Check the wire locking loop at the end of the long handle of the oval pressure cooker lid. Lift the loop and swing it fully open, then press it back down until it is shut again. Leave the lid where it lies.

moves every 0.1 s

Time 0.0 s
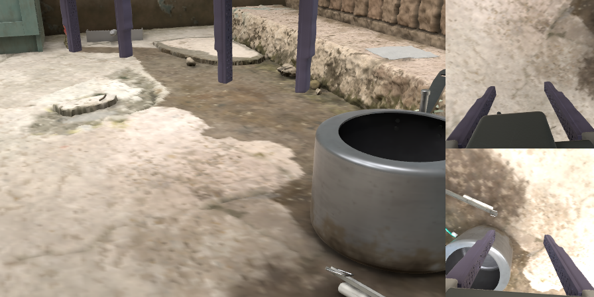C523 R512536381500600500411500546080e513465326 L457535421500600500589500454080e403477429

hold
R500503500 L500503500
R500510500e500509500 L500510500e500509500
R500519500e500518500 L500519500e500518500
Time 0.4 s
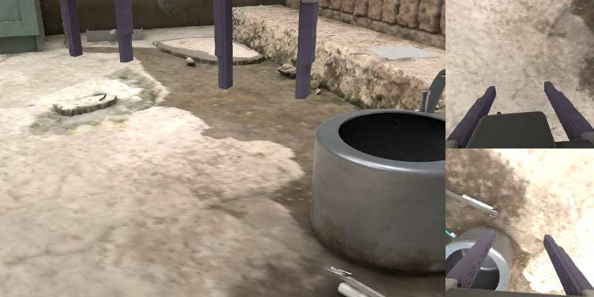C523 R512537380500600500411500546080e513466326 L458536421500600500589500454080e403478429

R500524500e500524500 L500524500e500524500
R500525500e499525500 L500525500e500524499
R500521500e500523500 L500522500e500523500
R500514500e501517500 L500515500e500518501
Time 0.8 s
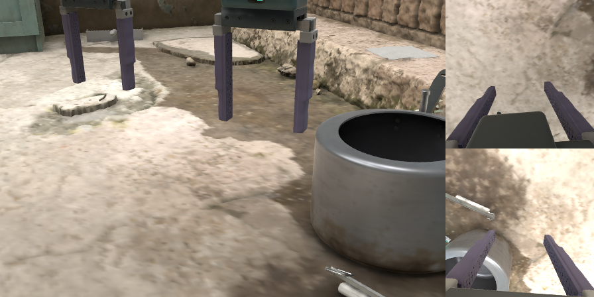C523 R511548380500600500411500546080e513475326 L457547421500600500589500454080e403487429

hold
hold
hold
R500501500
hold
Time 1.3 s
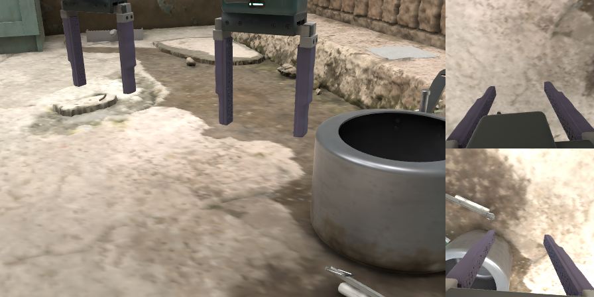C523 R512548380500600500411500546080e513477326 L458548421500600500589500454080e403489429

R500501500500499500460
R504506496502492497460
R510514491504482494460
R515523484505470489500
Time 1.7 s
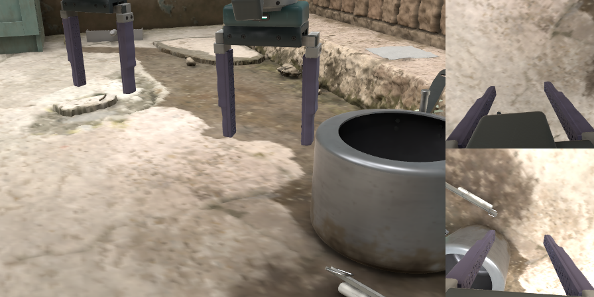C523 R514552378505600504405504531076e513475324 L457548421500600500589500454080e403489429

R518530481506462485500
R518534480505458483460
R517535481503458481460
R517536484502458479461
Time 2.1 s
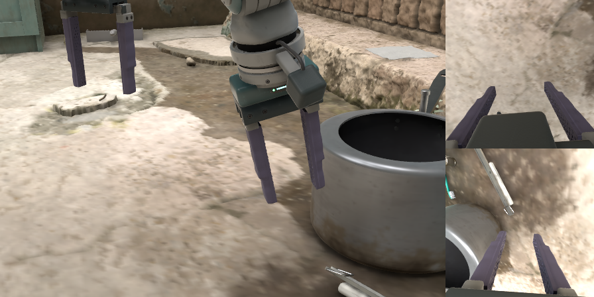C523 R521566370523596517406527477041e512472319 L458548421500600500589500454080e403489429

R517537487500459478500
R517536491498462477500
R516533496497466477500
R513527501497475483500
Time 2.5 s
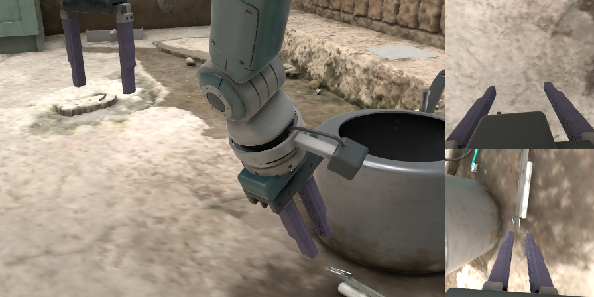C523 R527580367539587530441549436015e504480318 L457548421500600500589500454080e403489429

R510521503498485489500
R507512504499494495500
hold
hold
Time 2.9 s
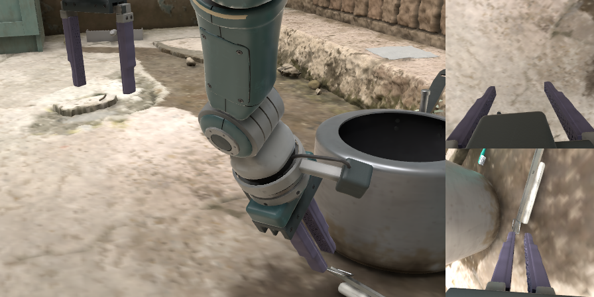C523 R530584368542585532450551430015e499485320 L458548421500600500589500454080e403489429

hold
hold
R506509503
R511518507
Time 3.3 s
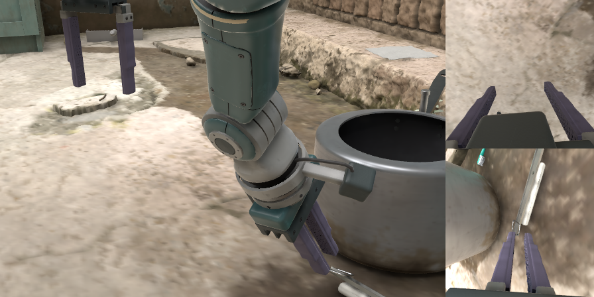C523 R531586368542585532450551430015e499486321 L457548421500600500589500454080e403489429

R511519508
R507514507
R504509503
R502506501
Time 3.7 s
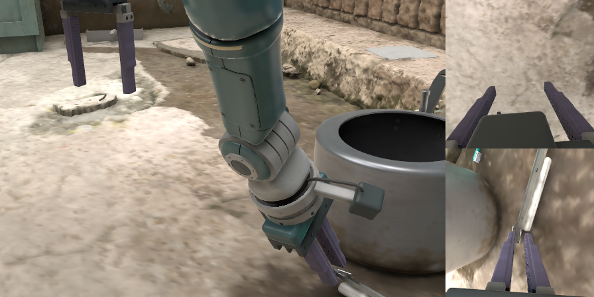C523 R534591371542585532450551430015e497491328 L457548421500600500589500454080e403489429

R501503500
hold
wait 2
R500500500500500500486
hold
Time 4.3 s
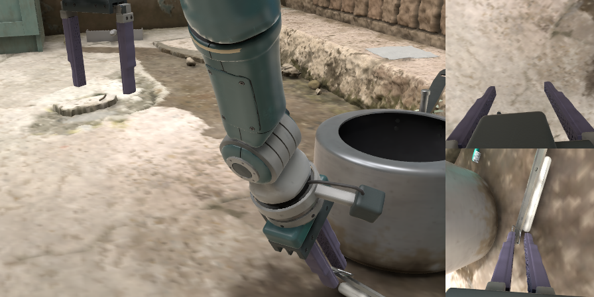C523 R534592371542585532450551430015e497492329 L457548421500600500589500454080e403489429

hold
hold
hold
hold
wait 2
